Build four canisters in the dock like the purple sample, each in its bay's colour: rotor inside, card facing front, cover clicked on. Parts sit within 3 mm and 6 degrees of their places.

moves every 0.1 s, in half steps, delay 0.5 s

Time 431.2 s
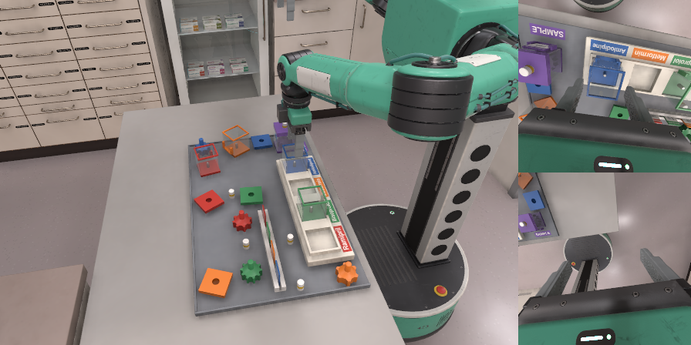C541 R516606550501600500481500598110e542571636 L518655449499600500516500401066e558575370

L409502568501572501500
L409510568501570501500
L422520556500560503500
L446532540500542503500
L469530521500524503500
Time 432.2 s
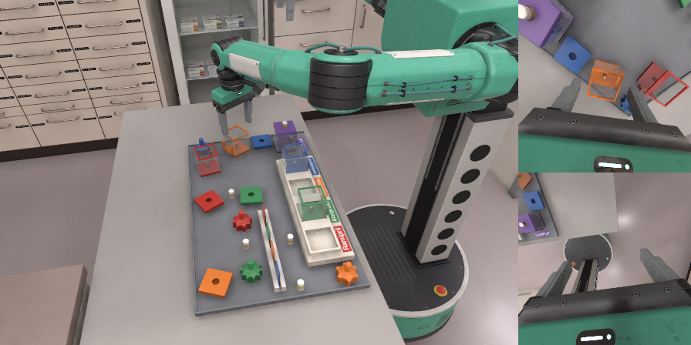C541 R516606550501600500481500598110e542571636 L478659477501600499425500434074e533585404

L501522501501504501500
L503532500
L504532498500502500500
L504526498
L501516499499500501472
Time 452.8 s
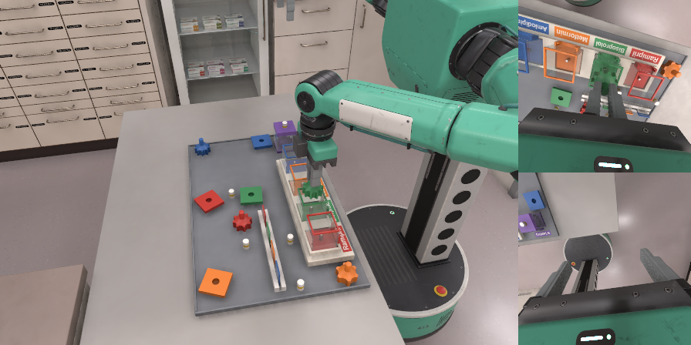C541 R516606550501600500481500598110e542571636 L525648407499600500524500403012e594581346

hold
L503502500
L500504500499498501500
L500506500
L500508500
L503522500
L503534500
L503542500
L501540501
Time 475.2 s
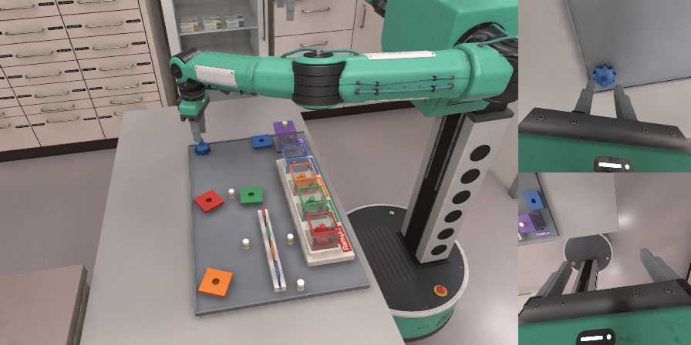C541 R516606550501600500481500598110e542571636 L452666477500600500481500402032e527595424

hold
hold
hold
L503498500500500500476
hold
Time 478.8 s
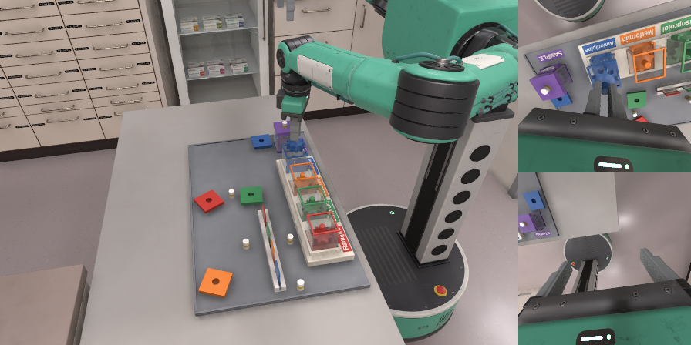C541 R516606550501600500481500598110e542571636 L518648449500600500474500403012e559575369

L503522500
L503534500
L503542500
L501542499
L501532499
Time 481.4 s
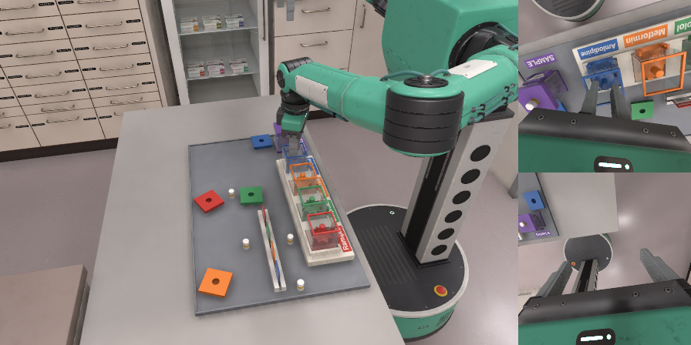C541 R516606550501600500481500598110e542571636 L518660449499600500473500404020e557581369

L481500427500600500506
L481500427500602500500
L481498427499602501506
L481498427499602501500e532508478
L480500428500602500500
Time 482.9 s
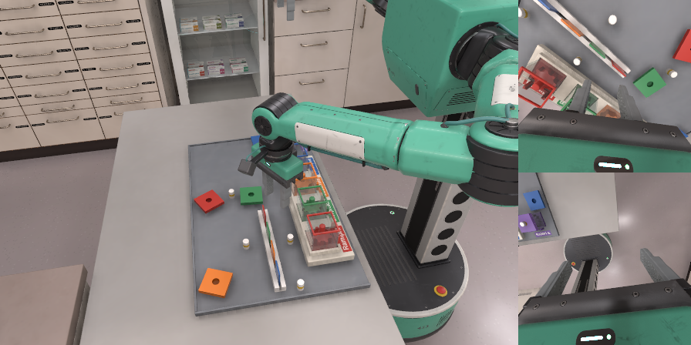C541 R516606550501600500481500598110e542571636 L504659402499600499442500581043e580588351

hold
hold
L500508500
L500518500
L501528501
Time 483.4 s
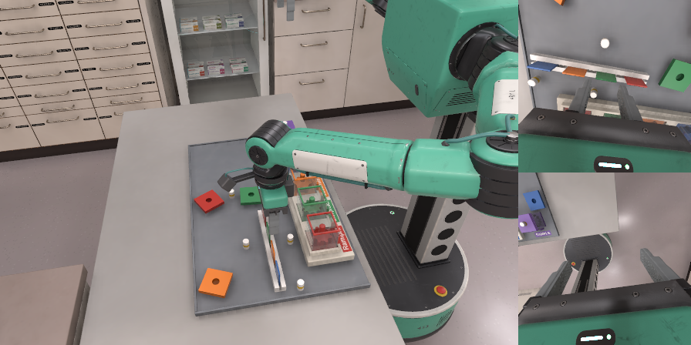C541 R516606550501600500481500598110e542571636 L502665392499600499483501599043e582592349

L501528501
L504522501
L503512500
L503504500
hold
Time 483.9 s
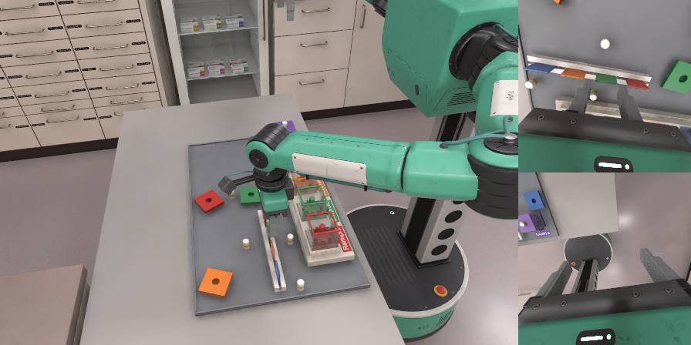C541 R516606550501600500481500598110e542571636 L502668392499600499483501599043e582593349

L501498501
L501498501500500500487
hold
hold
hold
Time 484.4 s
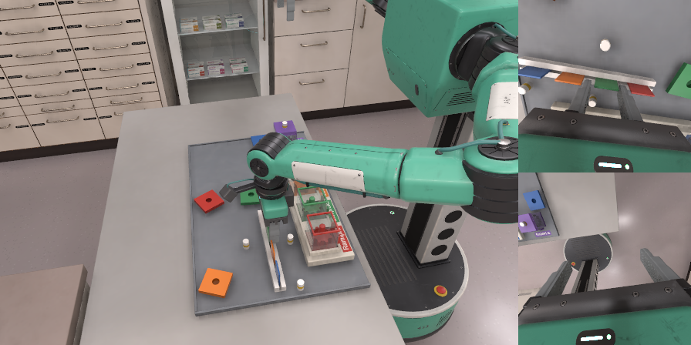C541 R516606550501600500481500598110e542571636 L502672392499600499483501599043e581595350

L503496500
L503484500500500500494
L501466501
L503440503
L510420504e510466498
L531410513
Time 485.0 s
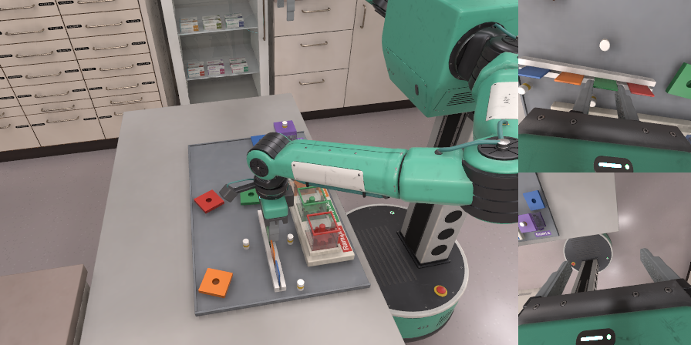C541 R516606550501600500481500598110e542571636 L502672392499600499483501599035e581595350

L556412525
L577436535500500500500
L589462540500500500500
L595486543
L592494543500500500500e542498485
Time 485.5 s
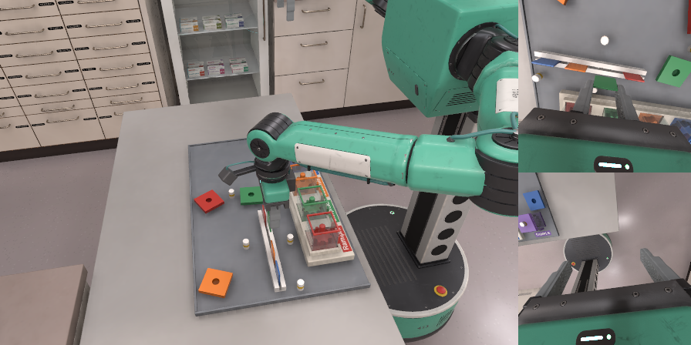C541 R516606550501600500481500598110e542571636 L503659393499600499483501599035e583591349

L585500539
L572502532
L546516521
L521532509
L506542503
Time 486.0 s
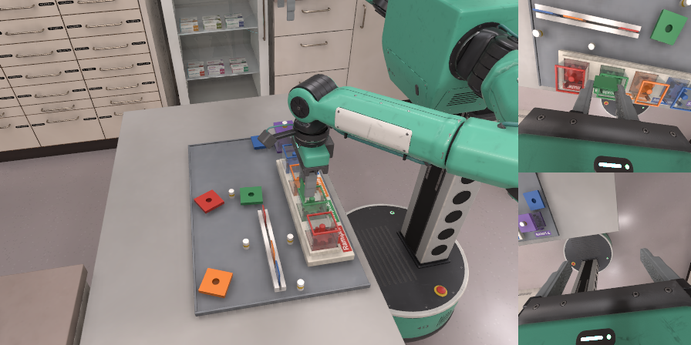C541 R517606550501600500481500598110e542571636 L521648402498600499483501599035e594587345

L501542501
L503524500
L503508500
hold
hold
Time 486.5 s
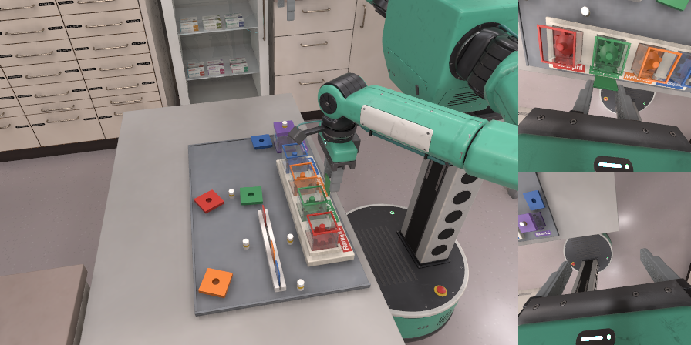C541 R516606550501600500481500598110e542571636 L535652408498600499483501599035e600588343

L499500501
L499504501500500503500
L499508501
L500510500
L501512501
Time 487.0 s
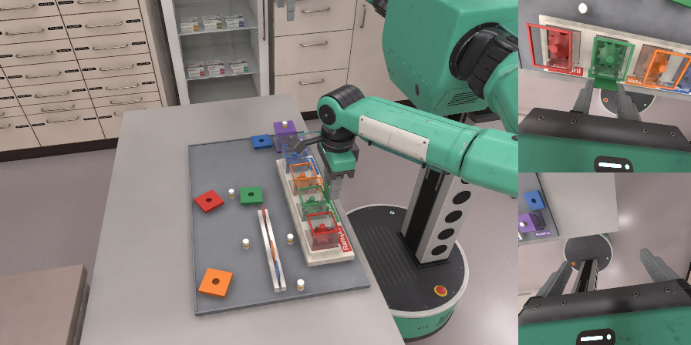C541 R516606550501600500481500598110e542571636 L535657408498600499483501599035e600590343

L501514501
L503518500
L503520500
L503518500e492500503
L501512501
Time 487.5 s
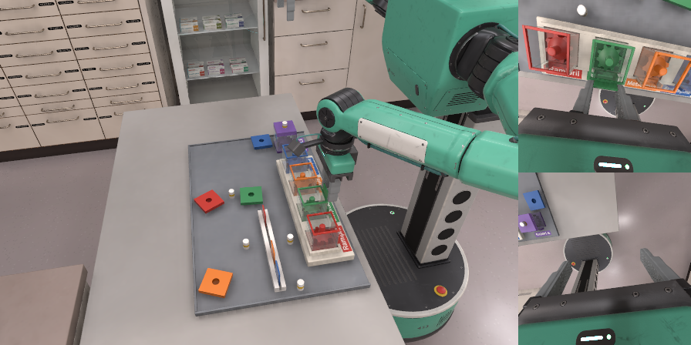C541 R516606550501600500481500598110e542571636 L535659408497600499483501599035e599591343

L501506501
hold
hold
L503498500500500500510
L503498500500500500509
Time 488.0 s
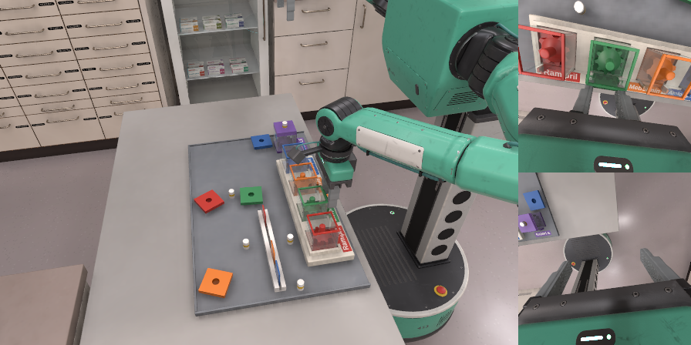C541 R516606550501600500481500598110e542571636 L535663408497600499483501599035e599592343

hold
hold
L501496501
L500484500
L500468500
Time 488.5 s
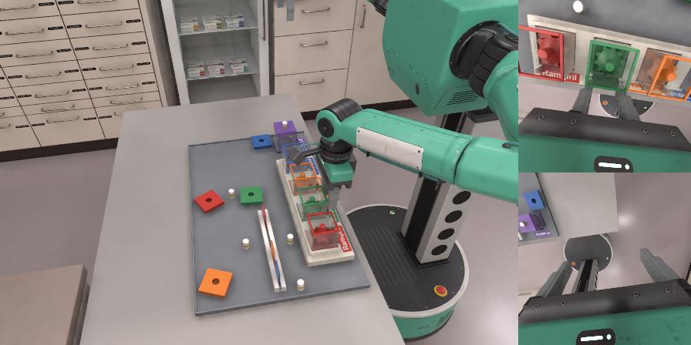C541 R516606550501600500481500598110e542571636 L535664409497600499483500599036e599592343

L500452500
L498448496
L482464481
L461484460
L437498438500500497500
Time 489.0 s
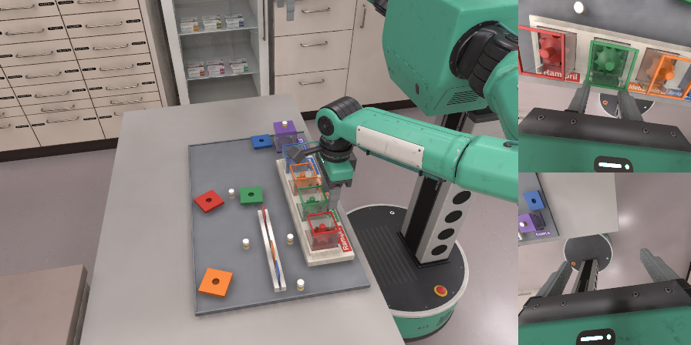C541 R516606550501600500481500598110e542571636 L535662408497600499483500599044e599592343

L424500426e479494508
L419500420e475492509
L419502420500500500500
L424524426
L435548435
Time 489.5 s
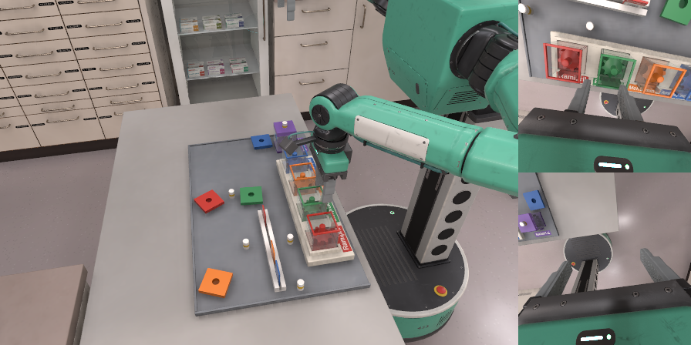C541 R517606550501600500481500598110e542571636 L529654403497600499483500599044e600590343

L458554457
L481546482
L497526497
hold
L503498500
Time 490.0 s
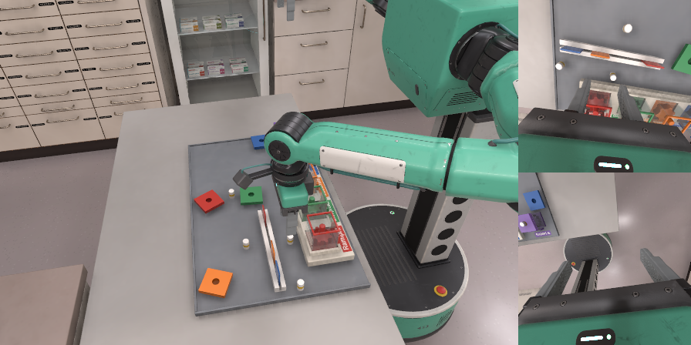C541 R516606550501600500481500598110e542571636 L509657382500600500483500599044e594590345

hold
L501500501
L502508504
L502518507499500499500
L502526507
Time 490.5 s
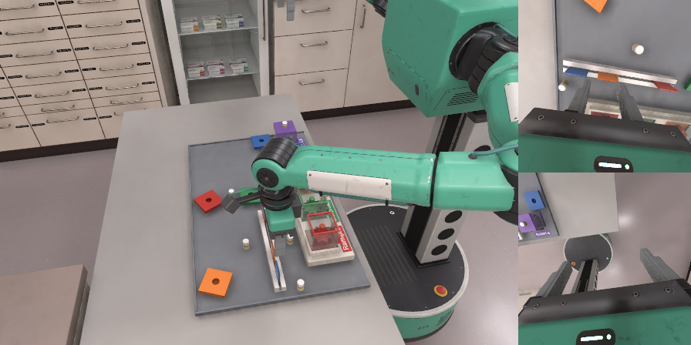C541 R517606550501600500481500598110e542571636 L504665378499600500483500599044e590593346

L500528506
L501522501e490500505
L503512500e490498505
L501502501
hold
hold
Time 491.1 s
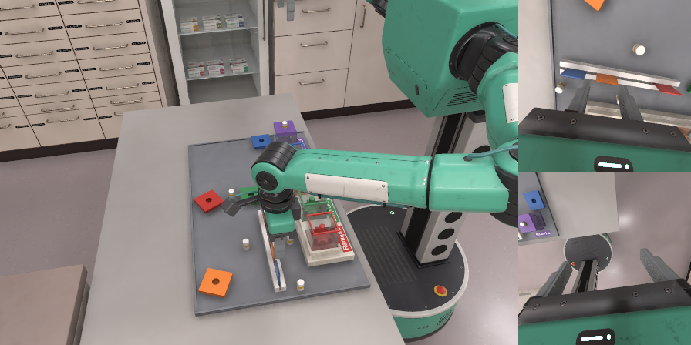C541 R516606550501600500481500598110e542571636 L504669379500600499483501599044e589594346

L503498500500500500486
hold
hold
hold
L501496501500500500494
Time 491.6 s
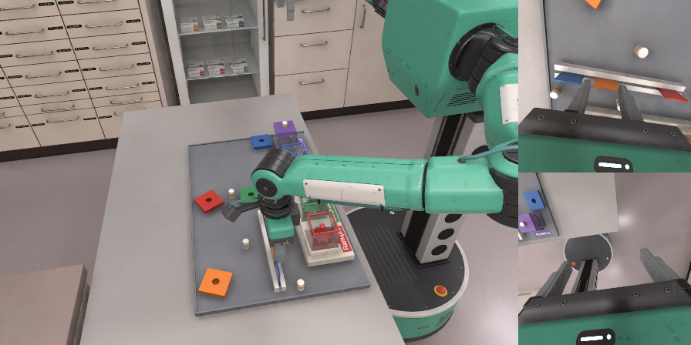C541 R516606550501600500481500598110e542572636 L504672379500600499483501599044e588595347

L501484501
L501466501
L501440501
L506420505
L515412525
L528414549
L542436570500500500500e504474501
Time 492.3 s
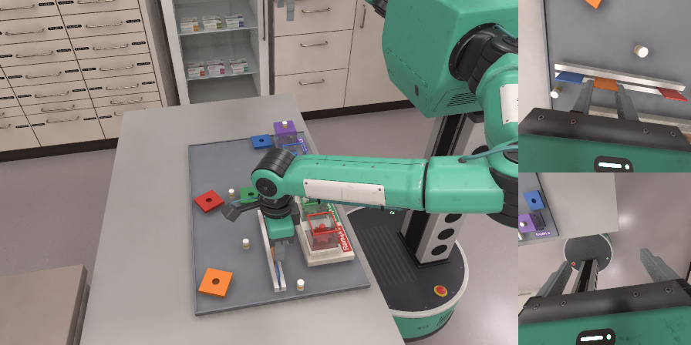C541 R516606550501600500481500598110e542572636 L504671379500600499483501599035e588594347

L550462583501500501500e500480503
L554484592e493488504
L554494592501500501500e490492505
L552500591
L554500592499500501500
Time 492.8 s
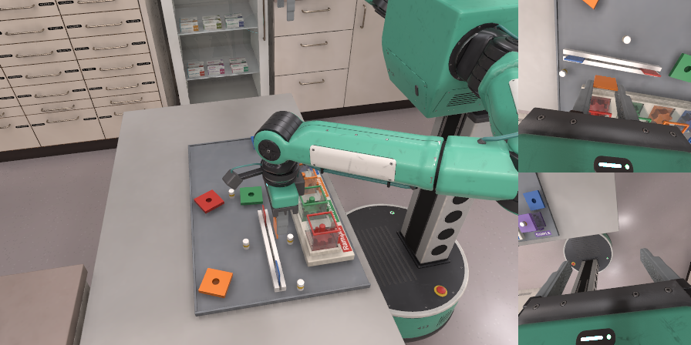C541 R516606549501600500481500598110e542572636 L507653384499600499483501599035e591589346

L552498591
L553498589501500501500
L546498577
L536502561e467486521
L521516536e475494515
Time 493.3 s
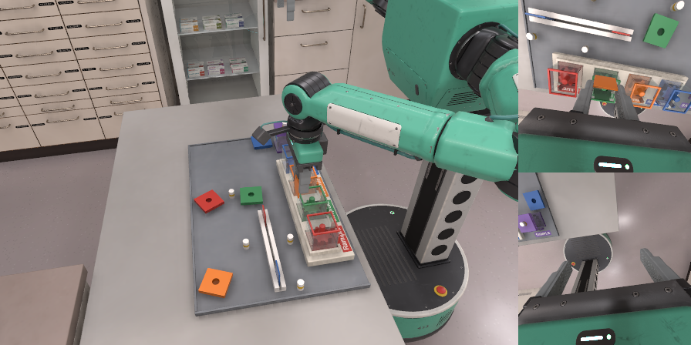C541 R516606550501600500481500598110e542571636 L519648407498600499483500599035e590585347

L510532515
L506540503
L504540498
L501524499
L500508500
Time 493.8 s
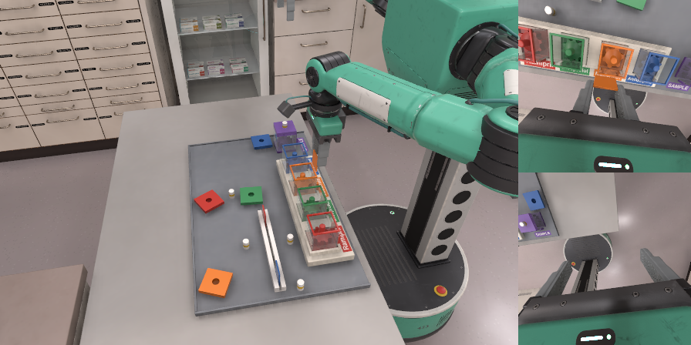C541 R516606550501600500481500598110e542571636 L531648428497600499483501599035e582583351

hold
L503498500
hold
hold
L500502500
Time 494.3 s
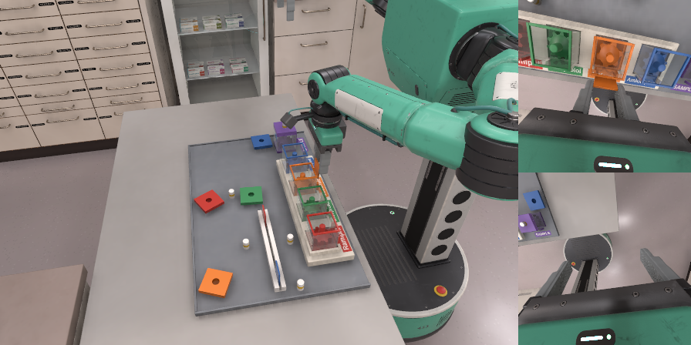C541 R516606550501600500481500598110e542571636 L532657430497600499483500599035e579586351

L497504500
L497508500
L500510500
L503512500
L503514500
L503518500
L503520500
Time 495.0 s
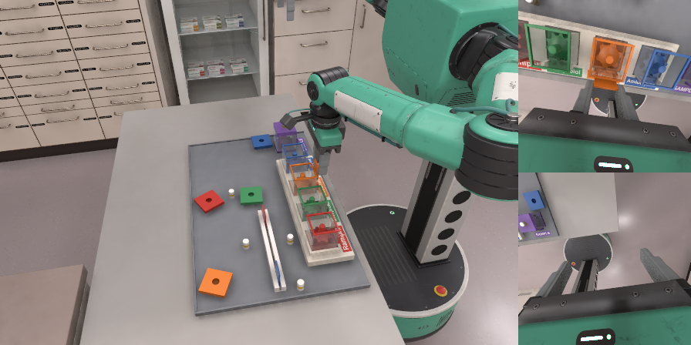C541 R516606550501600500481500598110e542571636 L531657430497600499483500599035e579586352

L503518500
L503512500
L503506500
hold
hold
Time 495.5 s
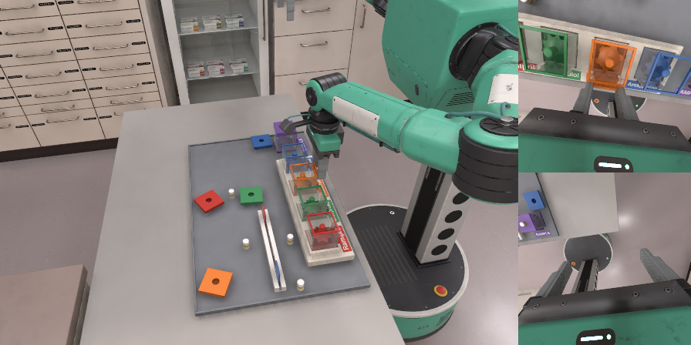C541 R516606550501600500481500598110e542571636 L531661430497600499483500599035e578588352

L501500501500502500510
L501500501500502500509
hold
L501498499
L501494499
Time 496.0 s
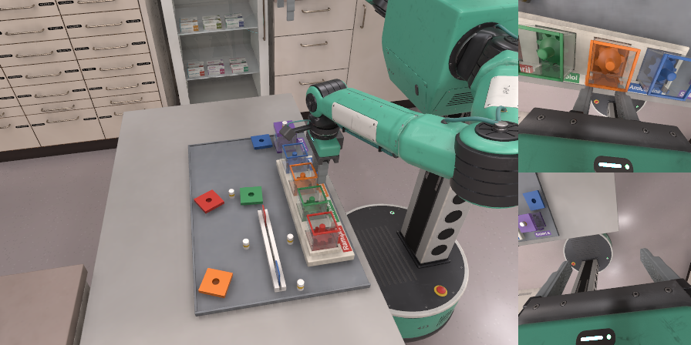C541 R516606550501600500481500598110e542571636 L531664430497600499483500599035e578590352

L503472500
L503452500
L501448499e504472504
L496458496
L477476484
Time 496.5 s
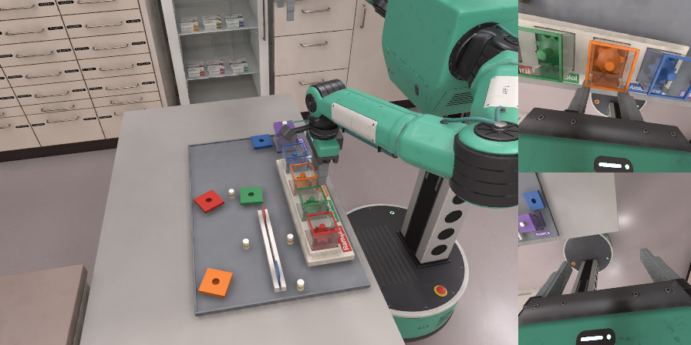C541 R516606550501600500481500598110e542571636 L531664430497600499484500599044e578590352

L457492467
L438500452499498499500
L428500445500498497500
L423506444
L423516444e485504508
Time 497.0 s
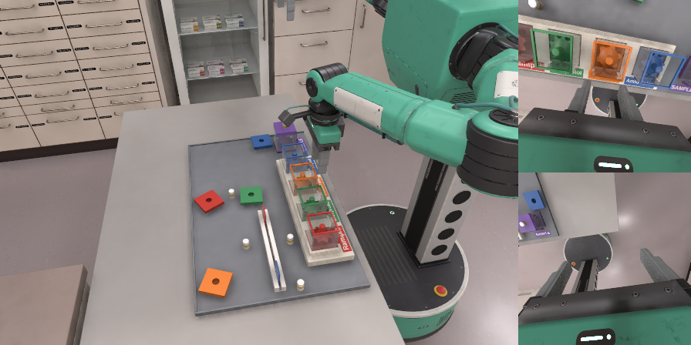C541 R516606550501600500481500598110e542571636 L530654429497600499484500599044e580585352

L428536445
L432552450500500500500
L451550462
L471532478
L488514492
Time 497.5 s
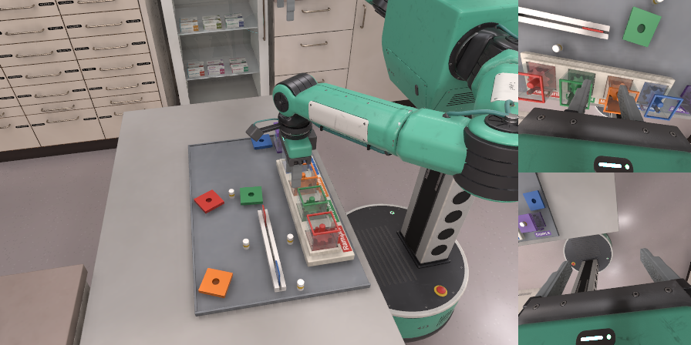C541 R516606550501600500481500598110e542571636 L513655416499600500483500599044e579587352

hold
hold
hold
L503508500
L503518500499500499500
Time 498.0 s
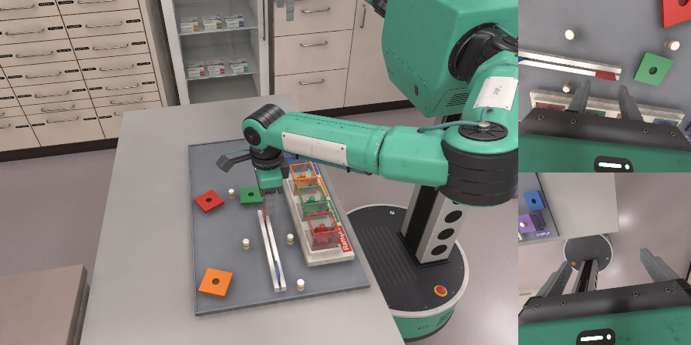C541 R516606550501600500481500598110e542571636 L499665406500600500483500599044e574591354

L503526500
L503526500
L503522500
L503514500
L501504501
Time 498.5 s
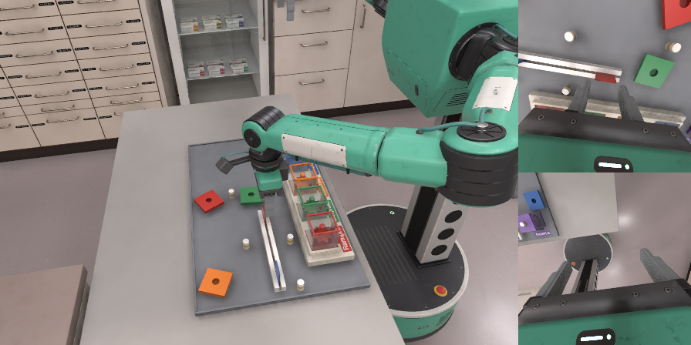C541 R516606550501600500481500598110e542571636 L499667406499600500483500599044e574591354

hold
L501498501500500500486
hold
hold
hold
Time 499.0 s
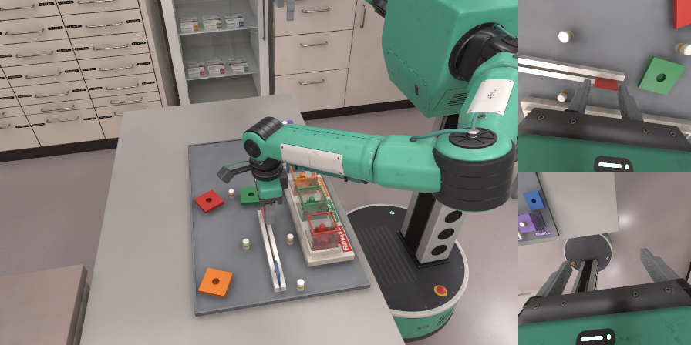C541 R516606550501600500481500598110e542571636 L500672406500600499483501599044e573594354

L503496500500500500494
L503484500
L503466500
L503440500
L507420498e513466495
L522410491e528460488
L543416480500500500500
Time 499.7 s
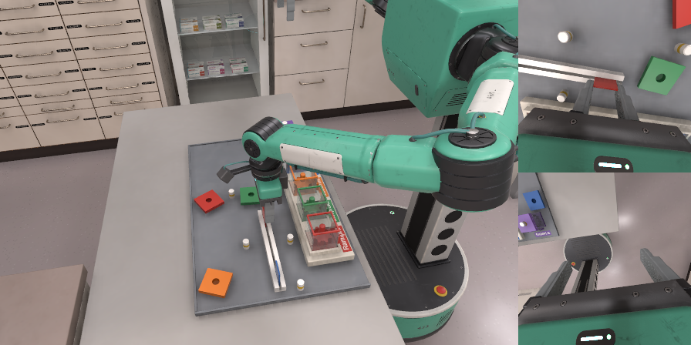C541 R516606550501600500481500598110e542571636 L500672406500600499483501599035e573594354

L567438467499500501500
L584462458
L594484456501500501500
L594494456
L592500458500500500500
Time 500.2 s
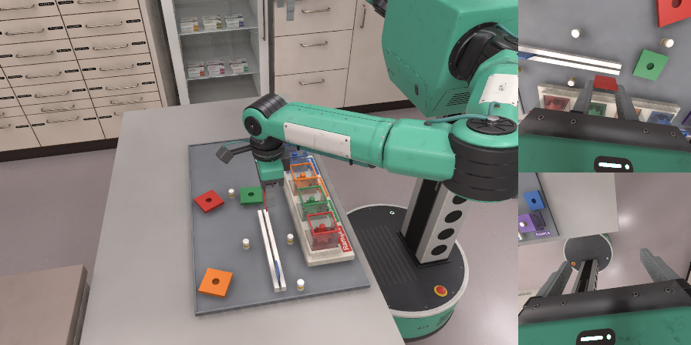C541 R516606550501600500481500598110e542571636 L501657405500600499483501599035e576587353

L589500458
L577500465499500501500
L557502474
L534516485e534504496
L513530495e510500498
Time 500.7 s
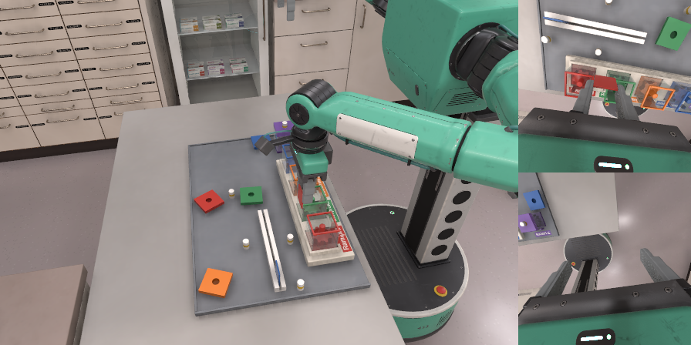C541 R517606550501600500481500598110e542571636 L522648396498600500483500599035e599588343

L503540500
L501540501
L503524503
hold
hold
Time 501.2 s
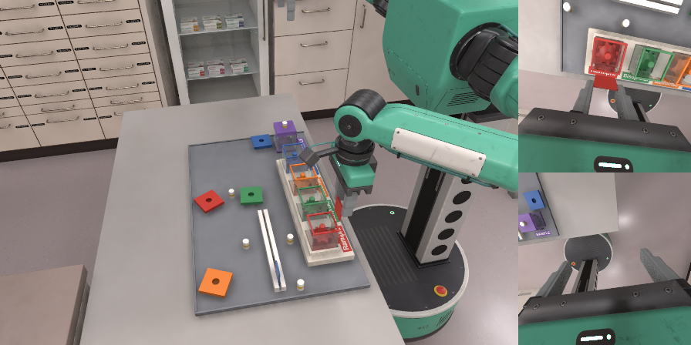C541 R517606549501600500481500598110e542571636 L539649388497600499483500599035e619593339

L503498500
hold
L500502500
L497504500
L497508500
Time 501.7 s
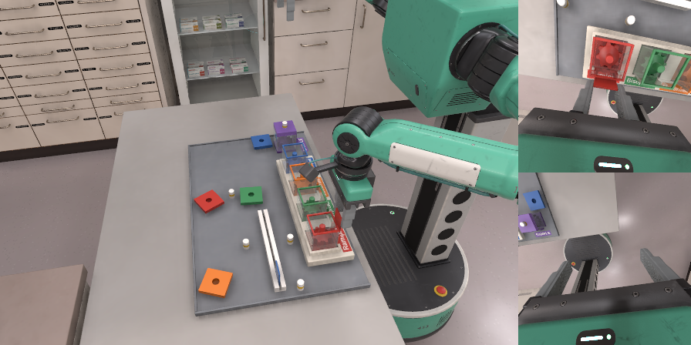C541 R516606549501600500481500598110e542571636 L539657388497600499483501599035e619594339

L499510501
L501512501
L501514501500500500500
L503518500
L503520500
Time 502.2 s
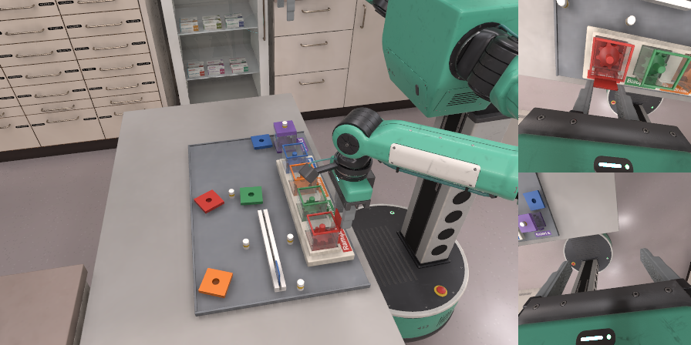C541 R516606550501600500481500598110e542571636 L539657388497600499483501599035e618594339

L501516501
L501512501
hold
hold
L501500501500500500510
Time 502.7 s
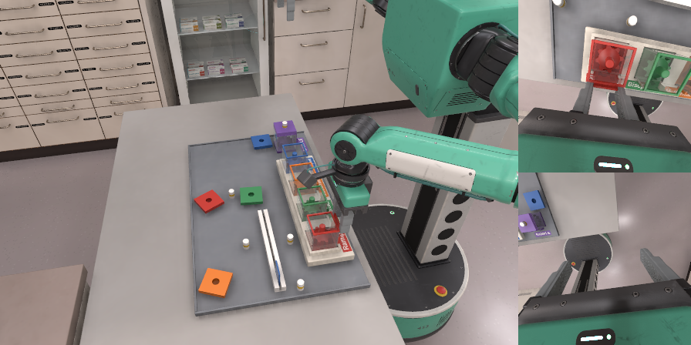C541 R516606550501600500481500598110e542571636 L538661388497600499483501599035e617595339

L501500501500500500509
hold
hold
L503494500
L503472500
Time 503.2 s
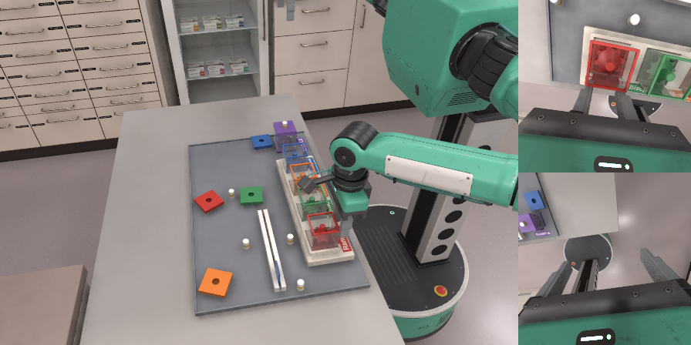C541 R516606550501600500481500598110e542571636 L538664388497600499483501599035e617595339

L501450501
L500448500
L497460497
L480476486
L461490474500500497500
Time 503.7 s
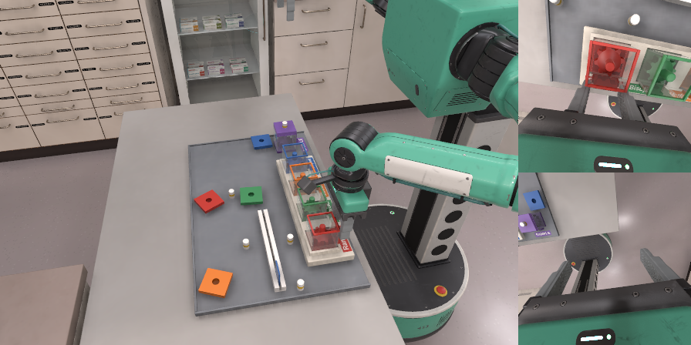C541 R516606550501600500481500598110e542571636 L538664388497600499483501599044e617595339

L441500461e455486507
L428502451e451482508
L425504448500502500500e445486511
L425514448e441494513
L426536450500502500500e441504513
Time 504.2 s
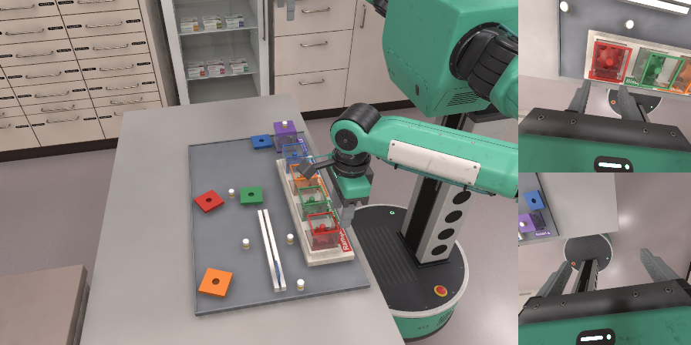C541 R516606550501600500481500598110e542571636 L538654387497600499483500599044e617594339

L429554452
L450548466
L473532480
L491512492499500501500
hold
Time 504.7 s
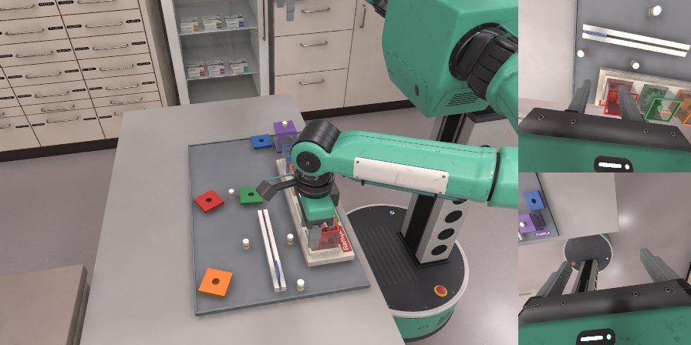C541 R516606550501600500481500598110e542571636 L519656374499600500484500599044e605591341

L503498503
hold
hold
hold
hold
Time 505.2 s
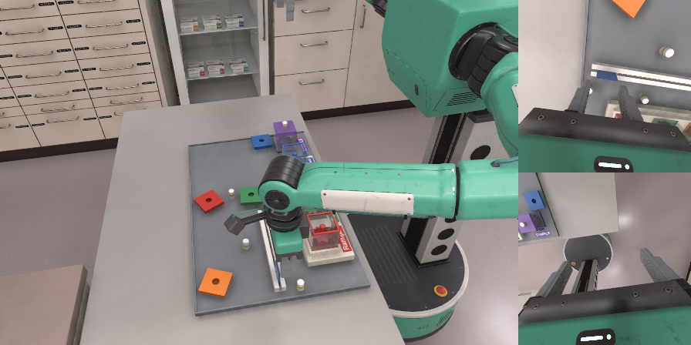C541 R516606549501600500481500598110e542571636 L507665366500600500485500599044e596593344

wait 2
L500506503
L497518503
L497526503500498500500
L499528501
L501522501
